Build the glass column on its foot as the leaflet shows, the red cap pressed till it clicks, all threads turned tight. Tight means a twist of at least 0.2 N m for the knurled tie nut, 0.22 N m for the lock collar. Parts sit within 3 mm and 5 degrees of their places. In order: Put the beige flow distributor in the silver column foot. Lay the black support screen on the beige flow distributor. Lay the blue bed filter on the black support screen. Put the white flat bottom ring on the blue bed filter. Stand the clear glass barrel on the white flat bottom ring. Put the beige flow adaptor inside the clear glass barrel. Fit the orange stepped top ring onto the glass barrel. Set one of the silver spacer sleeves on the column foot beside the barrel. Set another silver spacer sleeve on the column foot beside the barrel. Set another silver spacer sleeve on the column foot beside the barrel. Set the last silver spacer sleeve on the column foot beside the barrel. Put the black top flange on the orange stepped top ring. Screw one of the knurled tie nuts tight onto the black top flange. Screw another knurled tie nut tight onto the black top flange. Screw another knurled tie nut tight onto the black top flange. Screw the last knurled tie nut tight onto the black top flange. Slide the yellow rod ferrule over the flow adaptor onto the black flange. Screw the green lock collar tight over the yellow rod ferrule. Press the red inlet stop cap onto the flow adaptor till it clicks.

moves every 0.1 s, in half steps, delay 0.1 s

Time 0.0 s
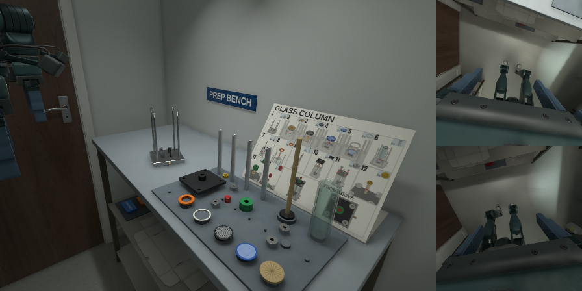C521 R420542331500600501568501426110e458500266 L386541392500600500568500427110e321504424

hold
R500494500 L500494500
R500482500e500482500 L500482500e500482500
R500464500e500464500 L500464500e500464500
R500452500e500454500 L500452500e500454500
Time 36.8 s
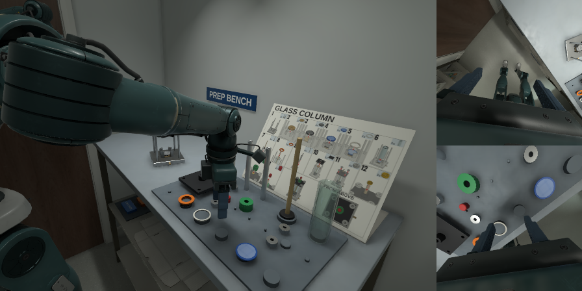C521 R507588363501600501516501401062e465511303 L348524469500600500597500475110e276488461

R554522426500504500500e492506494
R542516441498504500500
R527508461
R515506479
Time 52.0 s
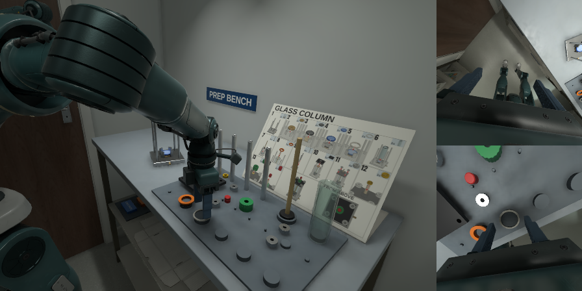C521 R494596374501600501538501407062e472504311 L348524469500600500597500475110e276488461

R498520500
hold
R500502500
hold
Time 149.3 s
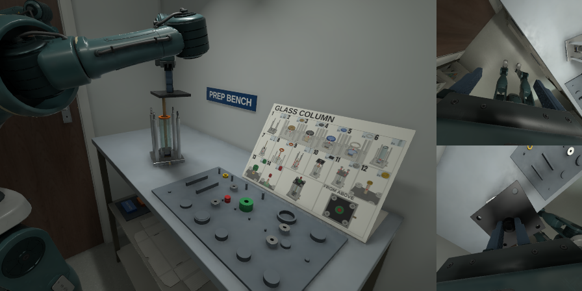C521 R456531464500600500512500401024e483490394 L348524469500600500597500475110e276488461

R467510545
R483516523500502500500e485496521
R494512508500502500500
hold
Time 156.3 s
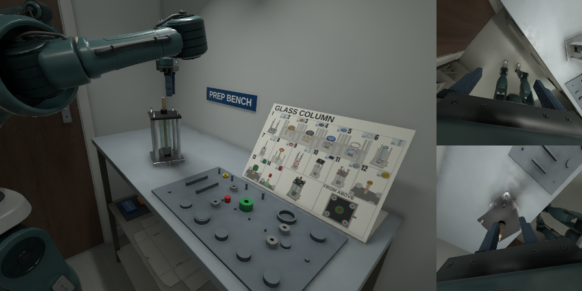C521 R460536464500600501499501400043e485492392 L348524469500600500597500475110e276488461

R566568440
R568570438
R568568438
R568568438
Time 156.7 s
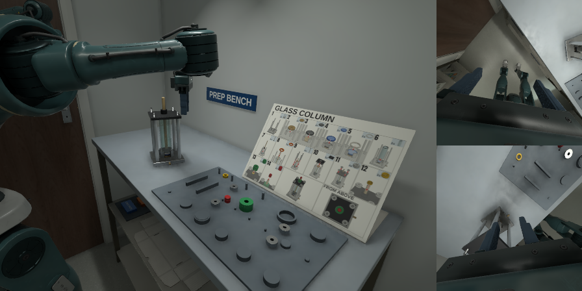C521 R474550451500600501499501400043e491500376 L348524469500600499597500475110e276488461

R566568440
R568568440
R568568440
R566568440
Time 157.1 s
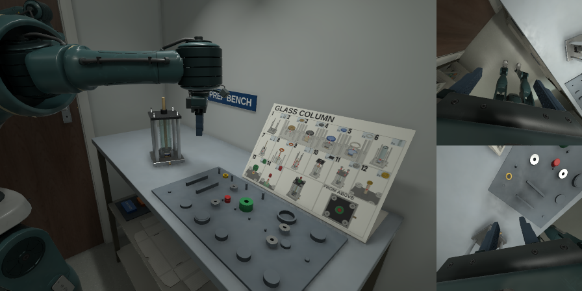C521 R489565438500600501499501400043e492507362 L348524469500600500597500475110e276488461

R568568438
R568568438
R568568440
R564564442
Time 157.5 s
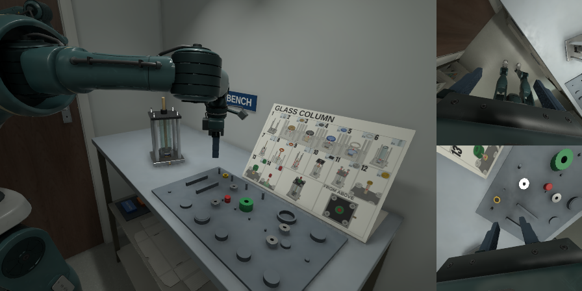C521 R503579425500600501499501400043e492510351 L348524469500600500597500475110e276488461

R556554450
R543542461
R527528475
R516516485
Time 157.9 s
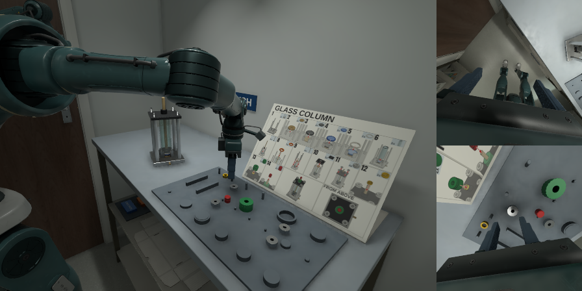C521 R515591414500600501499501400043e491511347 L348524469500600500597500475110e276488461

hold
hold
hold
hold
R500510500
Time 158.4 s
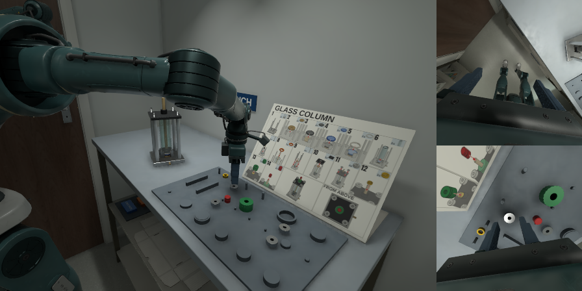C521 R517593412501600501499501400043e491511346 L348524469500600500597500475110e276488461

R500520500
R500530500
R500534502
R500532502
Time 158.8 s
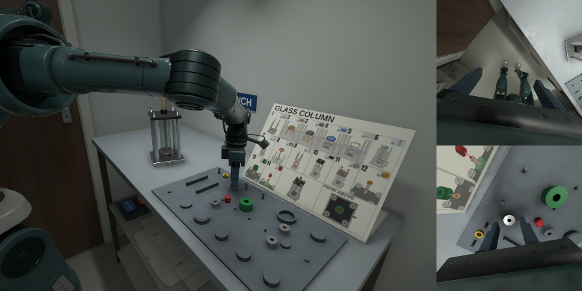C521 R518597412501600501499501400043e491511348 L348524469500600500597500475110e276488461

R500524500
R500514500
hold
hold
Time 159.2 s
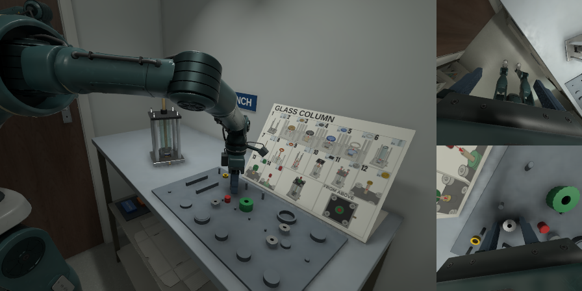C521 R518602412501600501499501400043e491512350 L348524469500600500597500475110e276488461

R500500500500500500460
R500500500500500500460
R500500500500500500461
hold
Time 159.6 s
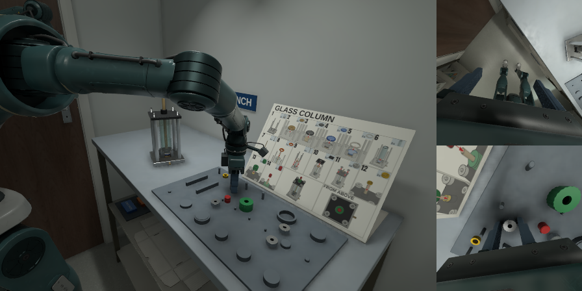C521 R518602412501600501499501400030e491512350 L348524469500600500597500475110e276488461

hold
hold
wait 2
R500488500
R500474500
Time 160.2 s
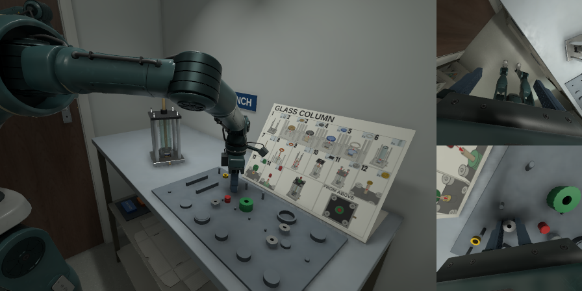C521 R517602412501600501499501400026e491512350 L348524469500600500597500475110e276488461

R494450508
R485434519
R465428541
R448432562
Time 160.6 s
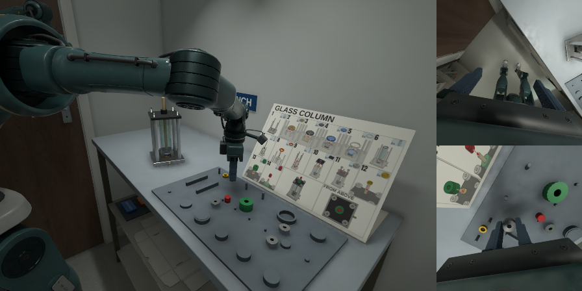C521 R515591415501600501499501400026e491511347 L348524469500600500597500475110e276488461

R440438576
R439440578
R438440576
R438440574
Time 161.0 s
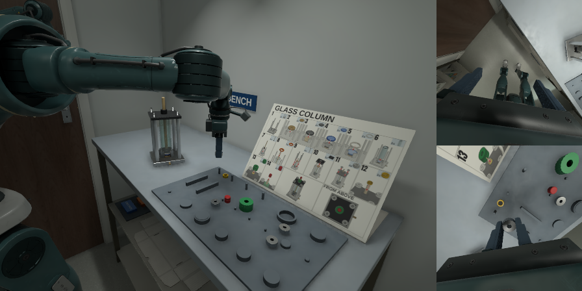C521 R503578431501600501499501400026e492510355 L348524469500600500597500475110e276488461

R438440576
R438440576e496478570
R439438578e492474574
R440440576e488474574
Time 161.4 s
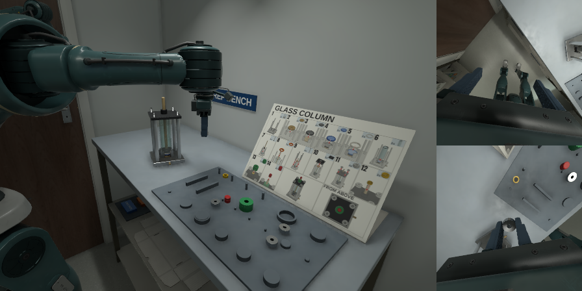C521 R489565447500600501499501400026e492507368 L348524469500600500597500475110e276488461

R438440574
R438440576
R437448578
R435454582
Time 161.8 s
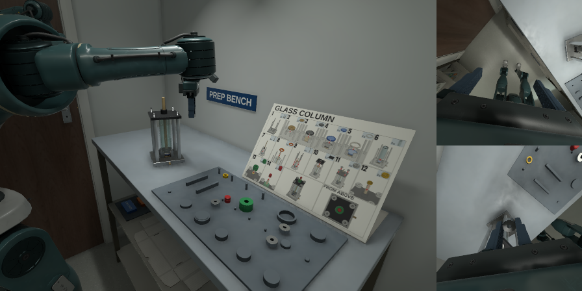C521 R476552463500600501499501400026e489502385 L348524469500600500597500475110e276488461

R433470584
R431482586
R437494578
R446500566
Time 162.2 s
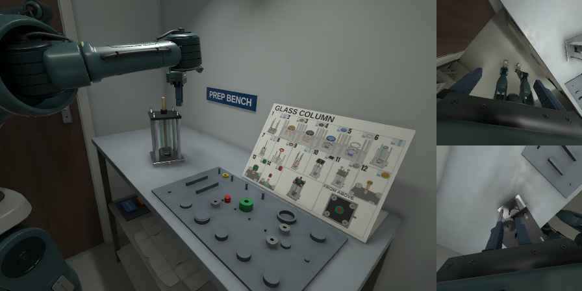C521 R461546480500600500499500400026e480498404 L348524469500600500597500475110e276488461

R462504547
R477506529
R490504512
hold
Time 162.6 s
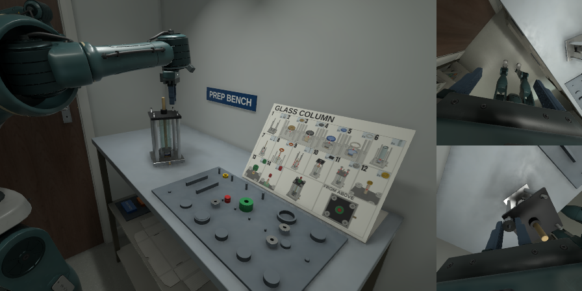C521 R454547489500600500499500400026e471498415 L348524469500600500597500475110e276488461

hold
hold
R500506500
R500510500
R500512500
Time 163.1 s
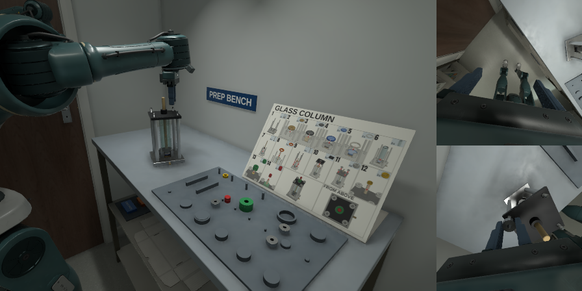C521 R454548489500600501499501400026e471499415 L348524469500600500597500475110e276488461

R500510500
R500510500
R500510500
R500512500e500498500
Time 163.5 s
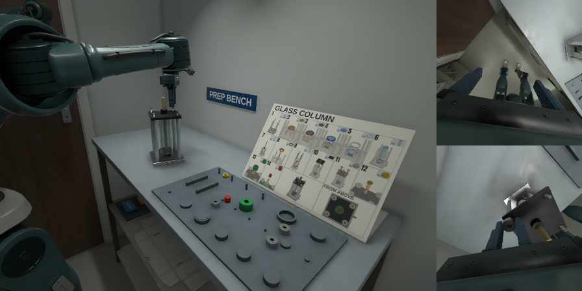C521 R454550489500600501499501400026e471500415 L348524469500600500597500475110e276488461

R500514500
R500508500
R500508500
R500506500
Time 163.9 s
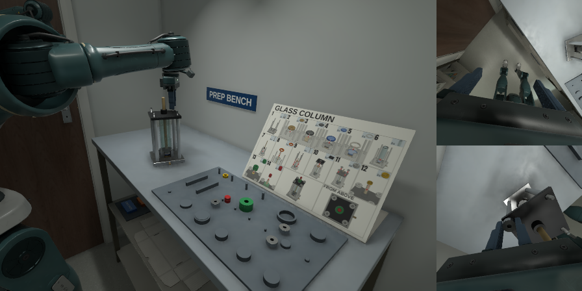C521 R454552489500600501499501400026e471500415 L348524469500600500597500475110e276488461

R500504500
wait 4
R500500502
hold
hold
R498502502
R498504502500508500500
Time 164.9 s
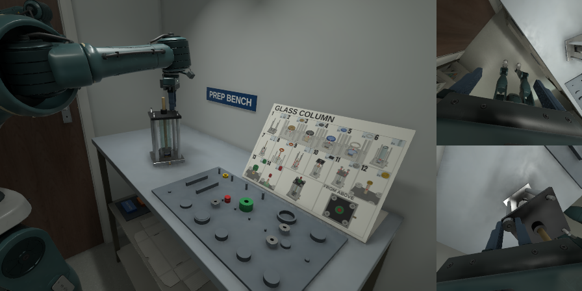C521 R454553489500600501499501400026e471500415 L348524469500600500597500475110e276488461

R498504502500546500500
R500504502500588500500
R500504502500610500500
R498504502500614500500
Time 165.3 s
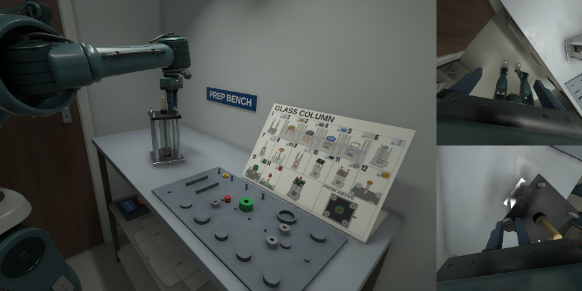C521 R454553489500600500459500409026e471500415 L348524469500600500597500475110e276488461

R498504502500616500500
R498504502500616500500
R498504502500616500500e498492502
R498504502500614500500
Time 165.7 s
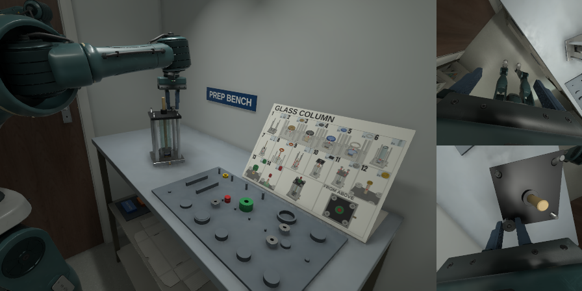C521 R454553489499600501405500469026e471500415 L348524469500600500597500475110e276488461

R498504502500616500500
R498504502500616500500
R498504502500616500500
R498504502500616500500
